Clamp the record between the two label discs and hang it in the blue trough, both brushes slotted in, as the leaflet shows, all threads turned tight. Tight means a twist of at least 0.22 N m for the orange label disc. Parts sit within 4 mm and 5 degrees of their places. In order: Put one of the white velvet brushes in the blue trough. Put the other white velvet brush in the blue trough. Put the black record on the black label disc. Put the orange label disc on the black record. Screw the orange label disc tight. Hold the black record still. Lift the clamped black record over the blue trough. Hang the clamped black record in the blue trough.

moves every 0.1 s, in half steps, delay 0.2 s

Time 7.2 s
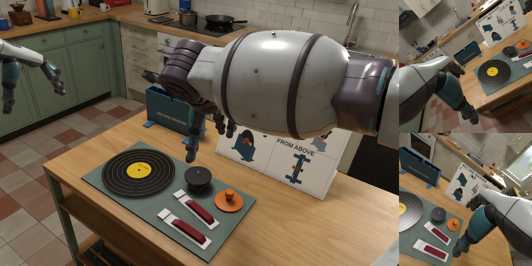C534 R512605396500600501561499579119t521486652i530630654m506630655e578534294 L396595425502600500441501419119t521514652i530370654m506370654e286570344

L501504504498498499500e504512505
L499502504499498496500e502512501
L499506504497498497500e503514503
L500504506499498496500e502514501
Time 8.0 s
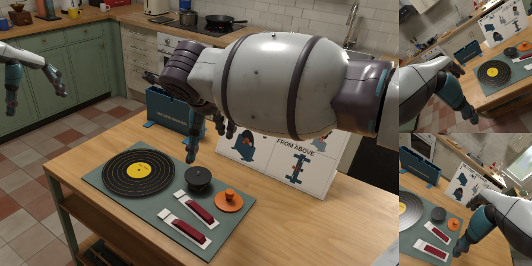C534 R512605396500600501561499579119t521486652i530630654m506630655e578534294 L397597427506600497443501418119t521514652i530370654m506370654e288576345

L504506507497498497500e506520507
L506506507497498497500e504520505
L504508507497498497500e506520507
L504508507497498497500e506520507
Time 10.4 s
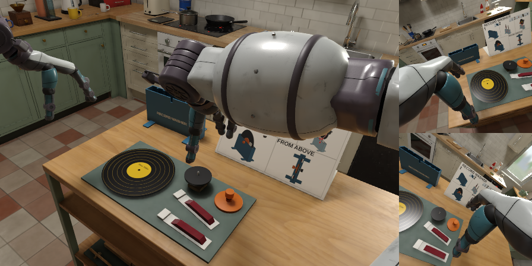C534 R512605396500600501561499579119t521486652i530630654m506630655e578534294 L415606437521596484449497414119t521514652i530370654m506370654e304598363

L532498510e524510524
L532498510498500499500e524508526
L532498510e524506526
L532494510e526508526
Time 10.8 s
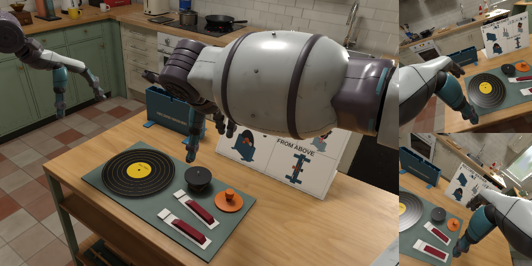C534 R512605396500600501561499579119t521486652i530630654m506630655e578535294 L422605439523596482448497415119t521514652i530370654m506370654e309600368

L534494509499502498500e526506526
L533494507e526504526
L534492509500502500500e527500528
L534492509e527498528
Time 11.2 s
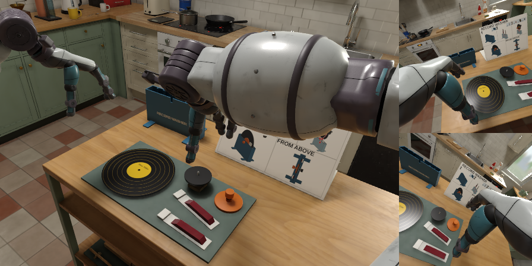C534 R512605396500600501561499579119t521486652i530630654m506630655e578534294 L429604440523596481447496415119t521514652i530370654m506370654e314601374

L533490507500502500500e527496528
L531490508
L531488508500502500500
L531486508501500502500e526490526
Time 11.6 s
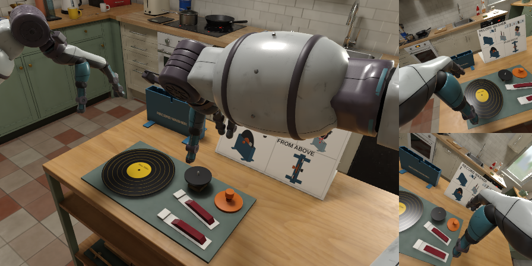C534 R512605396500600501561499579119t521486652i530630654m506630655e578535294 L436602442522596481446496416119t521514652i530370654m506370654e319600379

L531486508501500502500e526486526
R500500500 L531486508501502502500e524484524
L529488508501502502500e524486524
L528484509502500501500e521484523
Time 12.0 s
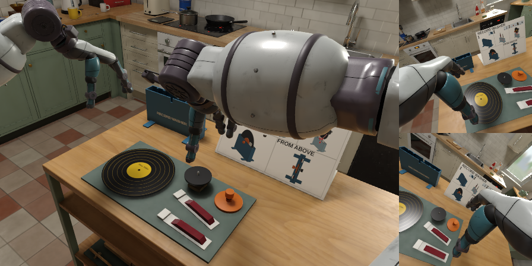C534 R512605396500600501561499579119t521486652i530630654m506630655e578534294 L442600444520596480445495417119t521514652i530370654m506370654e325597385

L527482507503500503500e521482523
L527482507503500503500e521480523
L525480507503500503500e521478521
L523482508503500503500e518478520
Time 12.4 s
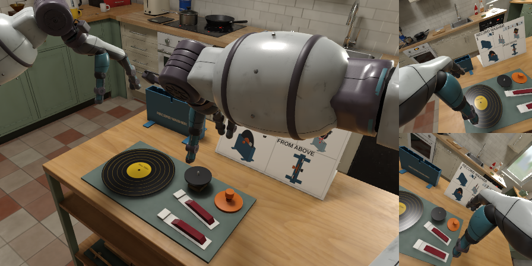C534 R512605396500600501561499579119t521486652i530630654m506630655e578534294 L448596445518597482445494417119t521514652i530370654m506370654e330594390

L521480508503500503500e516476518
L521482507503500503500e516476518
L519480507503500503500e515476516
L517478508505500503500e515476515
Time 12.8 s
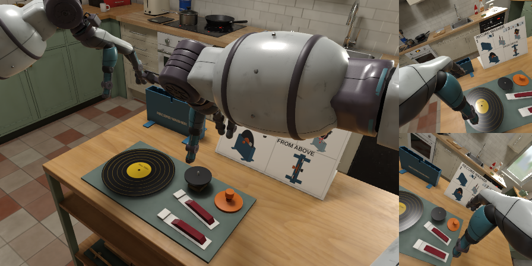C534 R512605396500600501561499579119t521486652i530630654m506630655e578534294 L452592447515597483445494417119t521514652i530370654m506370654e334589394

L517480508505498503500e515474515
L515480508503498503500e515474515
L515480508503498503500e514474513
L513478509506498505500e514472513
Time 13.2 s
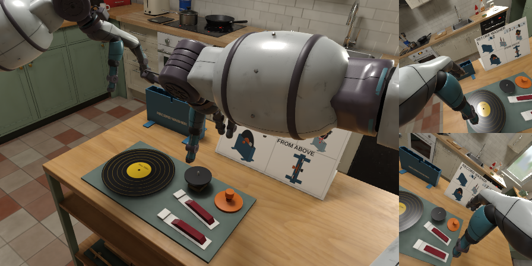C534 R512605396500600501561499579119t521486652i530630654m506630655e578535294 L456588449513598486446495416119t521514652i530370654m506370654e337584397

L510480507e512474511
L510482505503498503500e512476511
L509480508503498503500e511474509
L509480508506498505500e509472508
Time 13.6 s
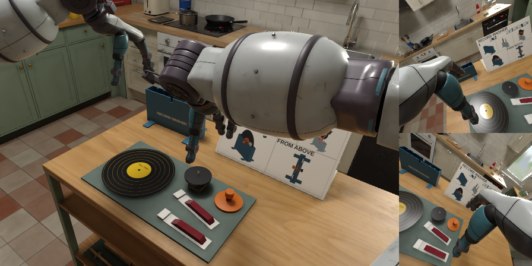C534 R512605396500600501561499579119t521486652i530630654m506630655e578535294 L458584450510599489447496415119t521514652i530370654m506370654e340579400

L506480507506498505500e509474508
L506482507e509476508
L506480507503498503500e508476506
L504482507503498503500e506476505
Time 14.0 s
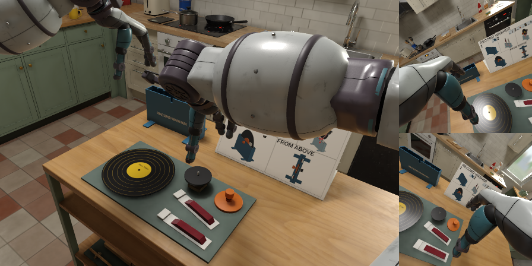C534 R512605396500600501561499579119t521486652i530630654m506630655e578535294 L459580452507599492448496414119t521514652i530370654m506370654e342573402

L502482508505496503500e506478505
L500486508503496503500e506480505
L502482508503498503500e503480503
L502482506505498503500e505478503
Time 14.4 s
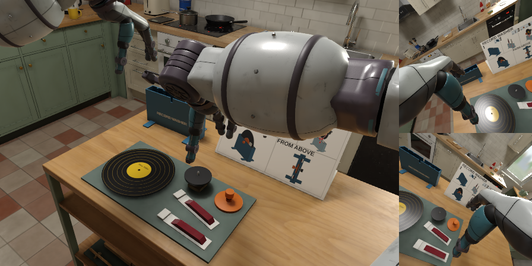C534 R512605396500600501561499579119t521486652i530630654m506630655e578535294 L460577454505600494450497413119t521514652i530370654m506370654e343569403

L501488504e505482503
L499486504503498503500e502482501
L500486506503498503500e502484501
L500486506502498501500e502484501
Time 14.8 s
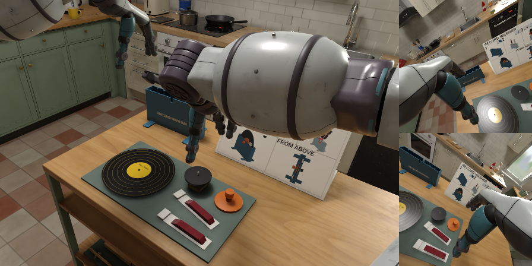C534 R512605396500600501561499579119t521486652i530630654m506630655e578534294 L460573455503600496452498413119t521514652i530370654m506370654e344565403

L499490504502498501500e502488501
L499490504502498501500e502488501
L499490504502498501500e502488501
L499492502e500488500
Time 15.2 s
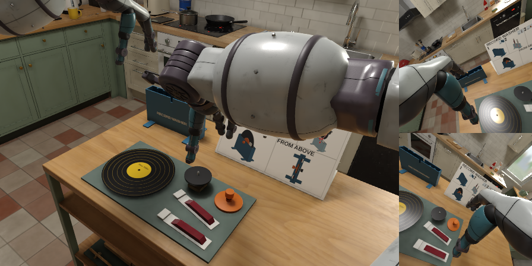C534 R512605396500600501561499579119t521486652i530630654m506630655e578534294 L460571456501600498453499412119t521514652i530370654m506370654e345562403

L499494502502498501500
L499492502
L499496502
hold
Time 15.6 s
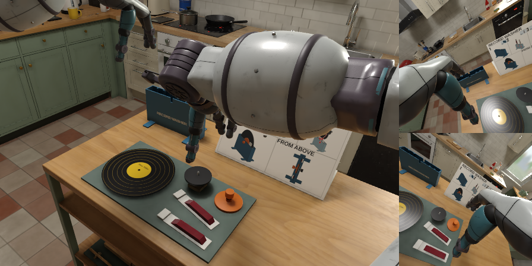C534 R512605396500600501561499579119t521486652i530630654m506630655e578534294 L460569457501600500454500411119t521514652i530370654m506370654e345560404

L501496502
hold
hold
hold
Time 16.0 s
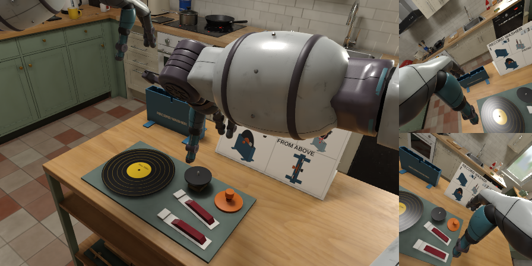C534 R512605396500600501561499579119t521486652i530630654m506630655e578534294 L460569457500600500454500411119t521514652i530370654m506370654e345560404

hold
hold
L498502501
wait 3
R499506496496492499500t500502501i500498501m500497500 Lt500498501i500502501m500503500
R498512492489484497500t500506501i500494501m500494500 Lt500494501i500506501m500506500
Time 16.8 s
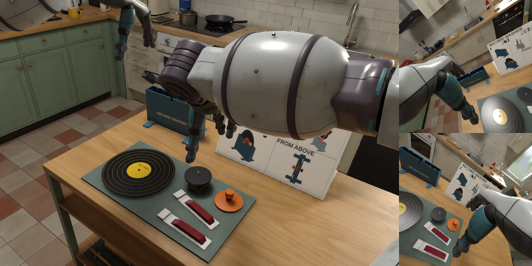C534 R512605396500600501561499579119t521486652i530630654m506630655e578534294 L459569457500600500454500411119t521514652i530370654m506370654e345560404

R499520490482476495500t500509501i500491501m500491500 Lt500491501i500509501m500509500
R498526486477470494500t500510501i500490500m500490500 Lt500490501i500510500m500510500
R495534483473462493500t500510500i500490500m500489500 L500500500t500490500i500510500m500511500
R494538481467454493500t500510500i500490500m500489500e493504512 Lt500490500i500510500m500511500
